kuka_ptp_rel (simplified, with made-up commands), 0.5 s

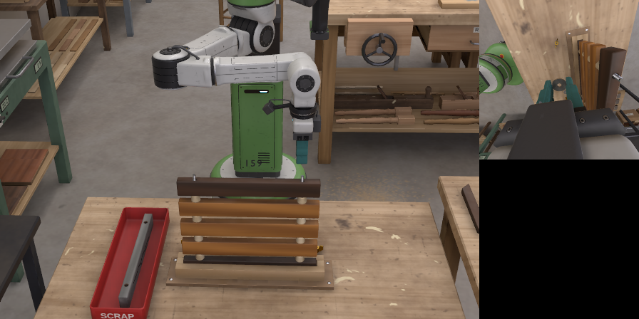R joints 37 93 -85 131 95 -91 5, 726 145 1061, 0 0 -100, 100 0 0, 28. Torso joints 450. Base. Camera 2205 87 1967, -85 -6 -53, -6 100 -2

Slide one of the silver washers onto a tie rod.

PTP_REL {A1 -4.48, A2 2.77, A3 3.31, A4 -17.89, A5 3.04, A6 -3.71, A7 -12.77}
GRIP(0.0)
SET_torso({t1 1.1})
